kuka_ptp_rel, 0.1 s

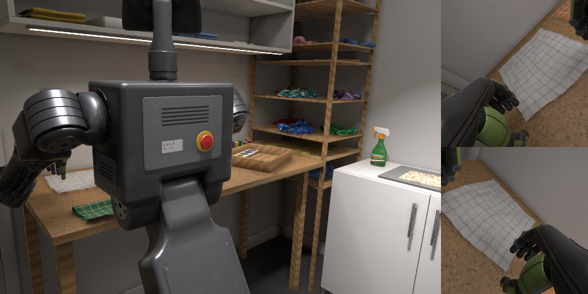R joints 48 18 -35 86 26 -81 23, 612 -131 84, 1 0 -100, 98 18 1, 42, tips 15 18 124, 21 75 125, 4 75 125, -13 75 121, -28 78 109. L joints 50 12 -39 82 22 -81 27, 614 73 86, 2 0 -100, -98 18 -2, 42, tips 15 -18 124, 21 -75 125, 4 -75 125, -12 -75 122, -27 -78 109. Torso joints 462. Base. Camera -608 382 453, 73 -65 -22, -66 -75 3

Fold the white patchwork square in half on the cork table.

R: PTP_REL {A1 1.01, A2 -0.74, A3 -0.05, A4 -2.86, A5 0.10, A6 1.40, A7 -0.96}
R: GRIP(42.1)
L: PTP_REL {A1 0.95, A2 -0.84, A3 -0.05, A4 -2.82, A5 0.08, A6 1.43, A7 -0.74}
L: GRIP(42.3)
